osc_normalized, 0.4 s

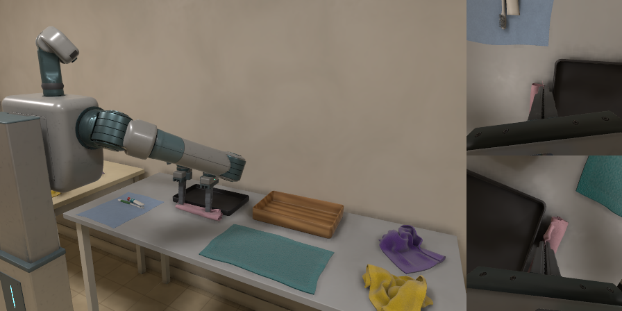R 602 -243 830, -12 0 -99, -97 -19 12, 2. L 613 -77 828, -12 0 -99, 97 20 -12, 2. Base. Camera -642 -1046 1532, 85 45 -28, 47 -88 1

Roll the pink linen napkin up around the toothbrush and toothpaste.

[-0.060, 0.001, -0.028, 0.002, -0.061, 0.000, 0.94, -0.054, 0.002, -0.031, 0.003, -0.062, 0.000, 0.99, 0.000, 0.000, 0.000]
